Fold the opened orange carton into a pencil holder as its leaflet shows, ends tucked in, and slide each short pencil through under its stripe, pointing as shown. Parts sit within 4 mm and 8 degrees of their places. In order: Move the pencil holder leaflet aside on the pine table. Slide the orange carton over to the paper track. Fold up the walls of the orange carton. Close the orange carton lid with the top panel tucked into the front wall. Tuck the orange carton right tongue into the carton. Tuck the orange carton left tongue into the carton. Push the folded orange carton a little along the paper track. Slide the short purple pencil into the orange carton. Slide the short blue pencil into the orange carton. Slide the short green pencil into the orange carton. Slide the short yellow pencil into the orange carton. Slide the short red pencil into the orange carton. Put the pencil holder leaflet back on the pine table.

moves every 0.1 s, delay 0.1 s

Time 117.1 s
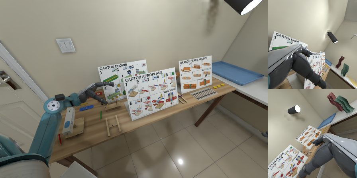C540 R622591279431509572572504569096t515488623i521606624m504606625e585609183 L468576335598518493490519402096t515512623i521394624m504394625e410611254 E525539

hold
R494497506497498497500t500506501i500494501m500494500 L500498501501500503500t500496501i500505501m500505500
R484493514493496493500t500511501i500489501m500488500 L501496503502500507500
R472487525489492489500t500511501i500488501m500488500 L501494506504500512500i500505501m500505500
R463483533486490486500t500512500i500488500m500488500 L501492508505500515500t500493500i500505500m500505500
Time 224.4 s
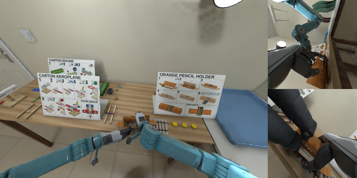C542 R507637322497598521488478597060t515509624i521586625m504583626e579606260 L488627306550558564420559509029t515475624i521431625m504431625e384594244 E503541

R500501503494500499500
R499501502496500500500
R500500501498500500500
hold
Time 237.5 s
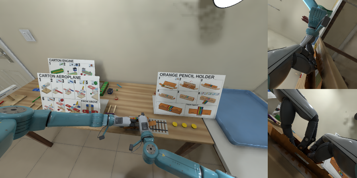C542 R510638330496572569496431572000t515540624i521552625m504552625e579611248 L497638321549582530413548511002t515461624i521445625m504444625e397570288 E503541

R500497501497500500500
R500493502493500500500
R500489502491500500500
R500488501490500499500
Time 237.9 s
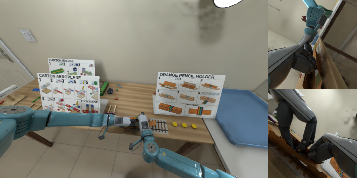C542 R510636330496575566496434575000t515540624i521552625m504552625e580611249 L497638321549582530413548511002t515461624i521445625m504444625e397570288 E503541

R500487500491500499500
R500488498492500499500
R501490496494500500500e502497506
R501492495496500500500
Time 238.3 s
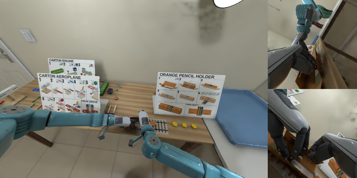C542 R510631329497583556495444583000t515540624i521552625m504552625e580610251 L497638321549582530413548511002t515461624i521445625m504444625e397570288 E503541

hold
R500499499
hold
hold
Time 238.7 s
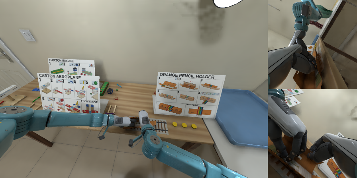C542 R510630328497584554495446584000t515540624i521552625m504552625e581609252 L497638321549582530413548511002t515461624i521445625m504444625e397570288 E503541

hold
R501498502493501500500t500504498i500496498m500499499
R501497502485503499500t500499500i500499500m500499500
R500496501480502499500i500501500m500501500
R500497499479501499500t500499500i500502500m500502500
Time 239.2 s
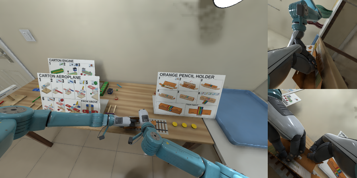C542 R511629328498589546497454589000t516539624i521552625m504552625e579609254 L497638321549582530413548511002t515461624i521445625m504444625e397570288 E503541

R500498498481500499500t500499500i500503500m500503500e492493517
R500500496484500499500t500498500i500503500m500503500
R500501496488500500500t500491500i500512500m500509500
R500502495491500500500t500486500i500514499m500514500
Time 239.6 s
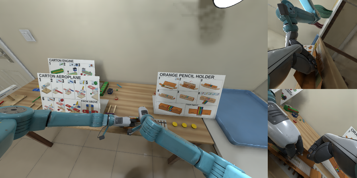C542 R511629326500598521497479598003t515537624i521555626m504555625e575607260 L497638321549582530413548511002t516461624i521445625m504444625e397570288 E503541

R500503496494500500500t500482500i500520499m500518500 Lt503509503
R500505497496500500500t500481500i500518500m500519501
R500508498497500500500t500481500i500518500m500518500
R500510499498500500500t500481500i500517500m500518500
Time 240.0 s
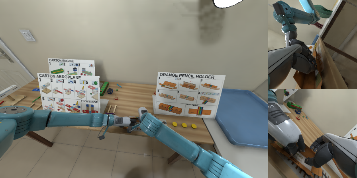C542 R511630324500599511497489599040t515519624i521575625m504574625e574607261 L496638321549582530413548511002t515461624i521445625m504444625e397570288 E503541

R500511500496500500500t500482500i500517500m500518500 Lt503510502
R500512500494500500500t500485500i500516500m500518500
R500512501493500500500t500488499i500509500
R500511502493500500500t500494499i500504500
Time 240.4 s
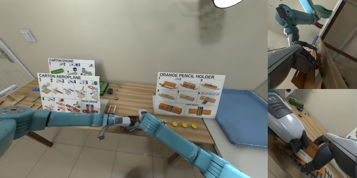C542 R511635323500600505497495600085t515496625i521597625m504597625e573607261 L496638321549582530413548511001t515461624i521445625m504444625e397570288 E503541

R500508502495500500500i500503500
R500506501m500501500 Lt502511502
hold
hold
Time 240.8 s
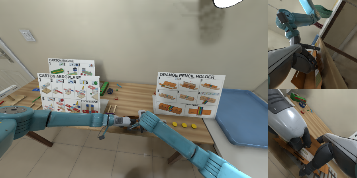C542 R511638323500600498497502600096t515491624i521603625m504603625e572607262 L496638321549582530413548511002t515461624i521445625m504444625e397570288 E503541

Lt502510503
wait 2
R500501500t500508501i500495500m500494500 L499505499500501501500
R499501499501500500500t500514501i500489500m500489500 L499506499500502501500
R499500499t500514500i500488500m500488500
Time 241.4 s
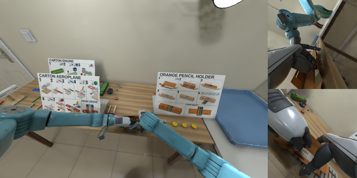C542 R511639323500600498497502600095t515492624i521602625m504602625e572607261 L496638320549582530413547512002t515461624i521445625m504444625e397570289 E503541

Rt500511500i500489500m500488500
Rt500511500i500488500m500488500
R500500500501500500500t500503500i500499500m500501500 L499505500499500500500
R500499500t500505500i500501500m500503500 L499505500497500500500
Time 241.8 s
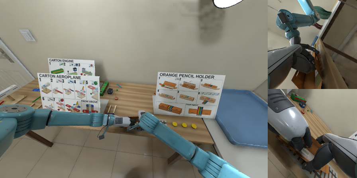C542 R510639323500600499497501600064t515507624i521587625m504587625e572607261 L497638320549582529413547513002t514461624i521445625m504444625e398570289 E503541

Rt500507500i500499501m500503500 L499505501496500501500
Rt500512499i500492500m500495500 L499505501495500501500
R500499500 L499505501495500500500t503510502
R500499500t500508499i500493499m500495499 L499505501495500500500
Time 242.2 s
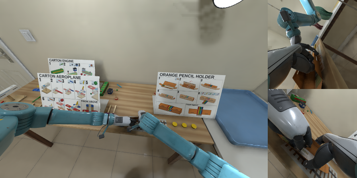C542 R510638323500600500497500600056t515515624i521585626m504588625e572607261 L497638320549583526413548512002t514461625i521445625m504444625e399568291 E503541

R500498500t500508499i500494499m500494499 L499505501495500501500
R500497500501500500500 L499505501495500501500
R500496501502500500500t500505500i500497500 L499505501496499500500
R500496501t500503500 L499505500496499500500
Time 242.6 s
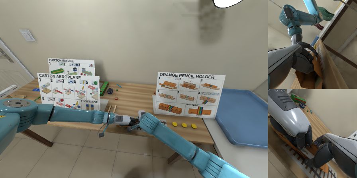C542 R510638322500600500497500600044t515521624i521579625m504580624e572607261 L496638321549584520413549509002t515461624i521445625m504444625e400566292 E503541

R500496500501500500500t500501500i500499500 L499505500495500500500
R500496500502500500500t500501500m500500501 L499505500495500501500
R500497500502500500500t501500500i500501500 L499505500495500501500
R501498500502500500500 L499505500495500500500
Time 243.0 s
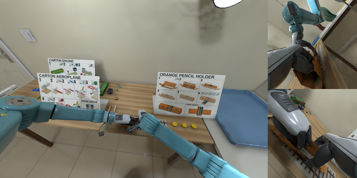C542 R510636322500600503497497600044t515520624i521578625m504580625e572607260 L496638321550585516413549506002t515461624i521445625m504444625e402564294 E503541

R501499500 L499505500496500500500
R501499500t499500500 L499505500497500501500
hold
Lt502511502
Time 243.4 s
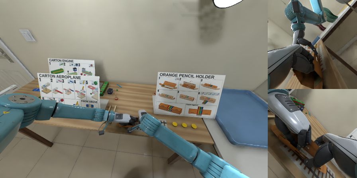C542 R511636322500600505497495600046t516519624i521580625m504580626e573608260 L496638321550586511413550503002t515461624i521445625m504444625e403563295 E503541

hold
hold
L495496498502500500500
L490487497504500500500t502510502
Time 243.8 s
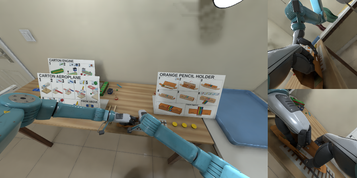C542 R511636322500600505497495600046t515518625i521580625m504580626e573607260 L496638321550586511413550503003t515462624i521445625m504444625e403563295 E503541

L483479493506500500500
L478475490506500501500t499496500
L475470489499500500500t499492499
L478467493491500499500e486460497
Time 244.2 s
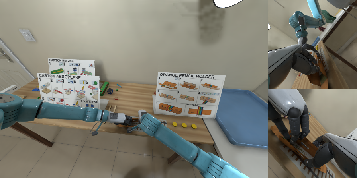C542 R511635322500600505497495600046t515518625i521580625m504580626e573607260 L489629318549585518413549507010t516469626i521445625m504444625e394558291 E503541

Re502499503 L492469507486500499500t499495499
L506475522486500500500
L516485527491500500500e525486518
Rt501500500 L518494522e521500514
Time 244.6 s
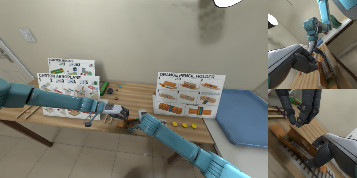C542 R511635322500600505497495600046t515518625i521580625m504580626e573607261 L487618322550587503413550498003t515463625i521445625m504444625e395543293 E503541

L512499512e513504508
L505500505e505502503
Le500501500
hold
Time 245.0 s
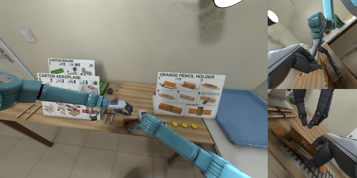C542 R511635322500600505497495600047t516518625i521580625m504580626e574607261 L491617326550587502413550497003t515462625i521445625m504444625e401543297 E503541

Rt499500500
Rt500504499i500497500 L504502501
Rt500508499i500495500m500498500 L510506503
Rt500509498i500494499m500497499 L513510503
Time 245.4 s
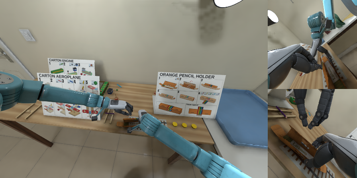C542 R511635322500600505497495600045t515519624i521579625m504580626e574607261 L492617327550587502413550497003t515462625i521445625m504444625e401543297 E503541

Rt500508499i500494499m500496499 L510512500
L506511496
Rt500501500i500498500 L503510492
L501509491
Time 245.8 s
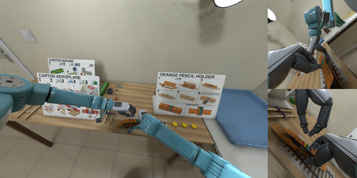C542 R511635322500600505497495600034t515526623i521574625m504576625e574607261 L496622326550587502413550497003t515462625i521445625m504444625e404547299 E503541

Rt500498501i500500501 L500508492
L500507492
L500507493
L500505495
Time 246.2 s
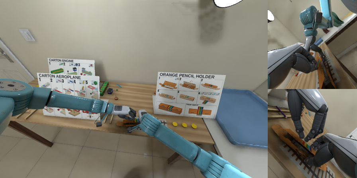C542 R511635322500600505497495600037t515523624i521575626m504576625e574607261 L496625323550587502413550497003t515462625i521445625m504444625e403551298 E503541

Rm500499501
hold
hold
L500503499
L500505498
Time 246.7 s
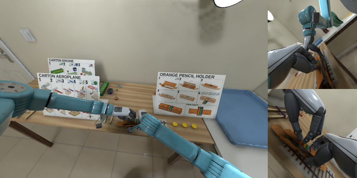C542 R511635322500600505497495600037t515523624i521575626m504575626e574607261 L496626322550587502413550497003t515462625i521445625m504444625e402552297 E503541

L500506498
L500504499
L500503499
L500502500
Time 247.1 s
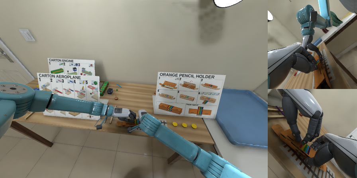C542 R511635322500600505497495600037t515523624i521575626m504575626e574607261 L496628321550587502413550497003t515462625i521445625m504444625e403554297 E503541

L500502500
hold
hold
hold
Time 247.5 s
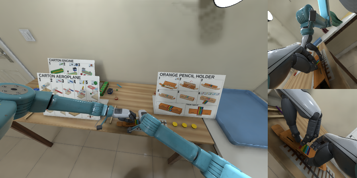C542 R511635322500600505497495600037t515523625i521575626m504575626e574607261 L496629321550587502413550497002t515462625i521445625m504444625e403554297 E503541

L500501500
L500502500t500500499
hold
Lt500501500
R500500501 L501501501
R500500502 L501500502t500502501
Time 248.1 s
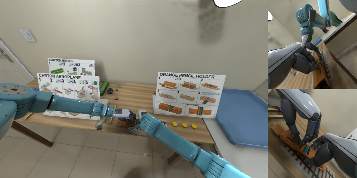C542 R511635322500600505497495600037t515523625i521575626m504575626e574607261 L496629321550587502413550497001t515461624i521445625m504444625e403554297 E503541

L500501503
R500500502 L500501503
R500500502 L500501502t499503501
R500500502 L500501502
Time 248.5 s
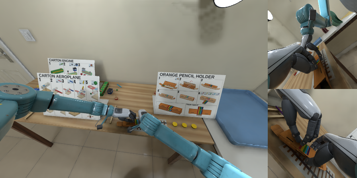C542 R511635323500600505497495600037t515523625i521575626m504575626e573607261 L496629322550587502413550497001t516460624i521445625m504444625e403554297 E503541

hold
Lt499504501
Rt500501500
hold
Lt498504501
Lt498505501
L500502501
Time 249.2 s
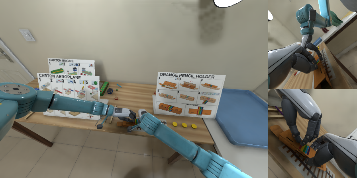C542 R511635323500600505497495600037t515523625i521574626m504575626e573607261 L496629322550587502413550497001t516461624i521445625m504444625e404554297 E503541

L500503501
Lt498505501
R500501501 L499504501
hold
L500503502t498506502
R500500501 L500503502t498507502
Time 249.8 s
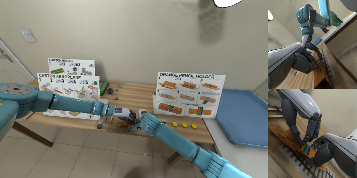C542 R511635324500600505497495600037t515523625i521574626m504575626e573607261 L496629322550587502414550497000t516460624i521445625m504444625e404554298 E503541

R500500502 L500503502t498508502
hold
hold
Lt498509502
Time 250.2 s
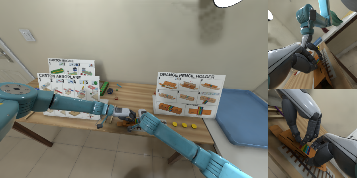C542 R511635324500600505497495600037t515523625i521574626m504575626e573607262 L496629323550587502414550497001t515460624i521445625m504444625e404554298 E503541

hold
Rt501502499 Lt497509502
R500501502t501508498i499495499m500497499 Lt497510502
R500501503t501514496i499491498m500495498 L500503500
R499500503t502518495i499488497m500494498
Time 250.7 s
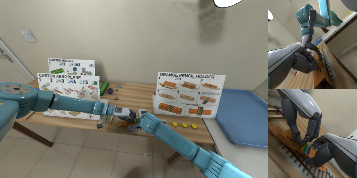C542 R511636324500600505497495600035t515524624i521573625m504575625e573607262 L496629323550586502414550497001t514460624i521445625m504444625e404554298 E503541

Lt499510502
Rt502516496i500490498m500495499
Rm500495499 Lt500510502
Lt501510502
hold
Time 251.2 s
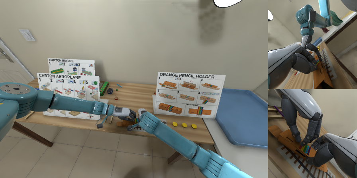C542 R511636325500600505497495600030t515527623i521572625m504573625e573607262 L496629323550586502414550498003t513462624i521445625m504444625e404554298 E503541

Lt502509502
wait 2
Lt502509503
hold
R500500500 L499504500
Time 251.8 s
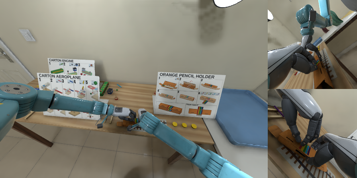C542 R511636325500600505497495600030t515527623i521572625m504573625e573607262 L496629323550586502414550498003t514462624i521445625m504444625e404554298 E503541

L499504500t502509502
R500499499
L500504500t502510502
hold
hold
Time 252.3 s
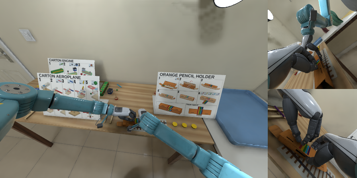C542 R511636324500600505497495600030t515527623i521572625m504573625e573607262 L496629324550586502414550498002t516462625i521445625m504444625e404554298 E503541

Lt500509501
hold
hold
R500500500
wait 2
Rt500510498i500493499m500497499 Lt499508502
Rt500507499i500495499m500498500 L499504499
Rt500504500i500497500m500499500 L499505499
Rt499503500i500497500 Lt499508502
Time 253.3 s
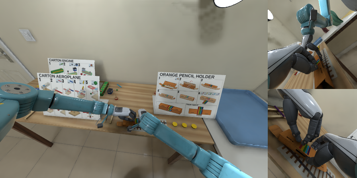C542 R511636324500600505497495600031t515527624i521572625m504573625e573607261 L496629324550586502414550498003t516462624i521445625m504444625e404554298 E503541

Rt499502500i500498500 Lt499508502
Ri500498500m500499500
Rt500503499i500499499
Ri500499500 Lt500507502
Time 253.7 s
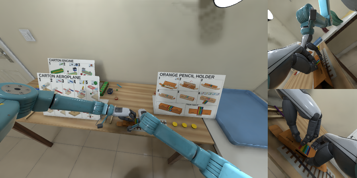C542 R511636324500600505497495600034t515524624i521573625m504574625e573607261 L496629323550586502414550498003t515462624i521445625m504444625e404554298 E503541

Rm500499500
Rt500503500i500499500
Rt500502500m500499500
Rt500501500i500499500m500499500 Lt500507502
Rt500500499i500500501m500499500 L500504500
Rt500499500i500501500m500501500
Rt500499500i500502500m500502500
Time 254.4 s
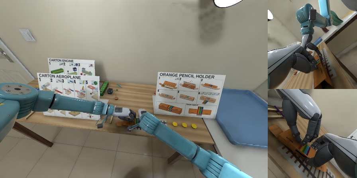C542 R511636324500600505497495600036t515523624i521574626m504574625e573607262 L496630323550586502414550497002t515462625i521445625m504444625e404554298 E503541

Rt500498500i500503500m500503500 Lt499506501
Rt500498500i500504500m500503500
R500500500t500492500i500504500m500505500
Rt501494500m500503500
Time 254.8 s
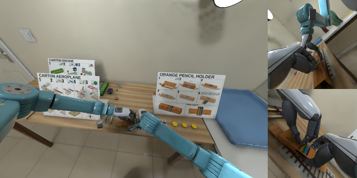C542 R511636324500600505497495600042t514520624i521577626m504577625e573607262 L496630323550587502414550497002t515462624i521445625m504444625e404555298 E503541

hold
hold
R500499500
R500498500
R500493500
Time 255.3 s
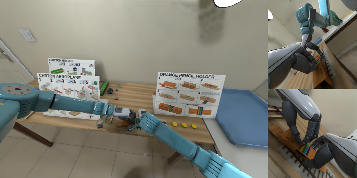C542 R511635324500600505497495600049t515515624i521579626m504580626e573607262 L496630323550587502413550497002t515462624i521445625m504444625e404555298 E503541

R500486500
R500482502499499500500
R499483503497496500500
R499487503496495500500 L500502500
